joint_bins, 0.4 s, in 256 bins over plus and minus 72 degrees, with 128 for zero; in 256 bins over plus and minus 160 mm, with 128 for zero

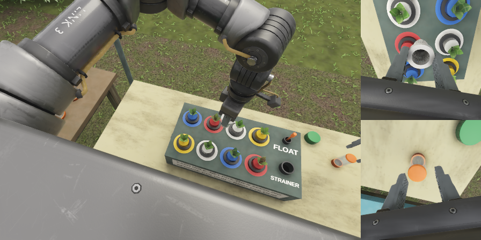R joints 91 56 -125 77 -57 8 -6, 504 -534 111, -1 0 -100, 87 50 0, 45. L joints 101 -7 -107 99 -70 8 89, 426 -44 240, 0 0 -100, -96 29 0, 39. Torso joints 833. Base. Camera 112 18 725, 46 15 -87, 31 -95 0

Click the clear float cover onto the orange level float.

127 129 127 126 130 129 123 104 128 128 128 128 128 128 128 85 128 128 128 128
